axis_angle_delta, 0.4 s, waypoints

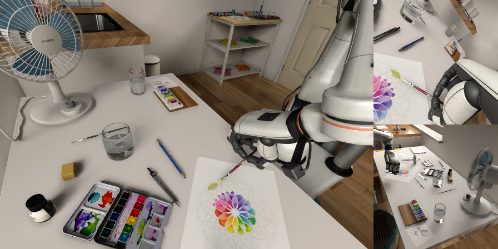R 349 42 45, -20 -4 -98, 18 -98 0, 0, tips 24 56 155, 27 77 156, 9 64 89, -15 61 80, -31 58 73. Base. Camera 686 247 436, -41 -66 -63, -87 48 7

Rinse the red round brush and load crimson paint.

position: -0.1 0.0 -0.5; rotation: -0.46 0.83 -0.32 0.1; thumb: 0.1 0.5 -0.3; index: 0.1 -0.5 -0.3; middle: 0.0 0.0 0.0; ring: 0.1 0.0 0.0; little: 0.1 0.1 0.0
base: 0.0 0.0 0.0
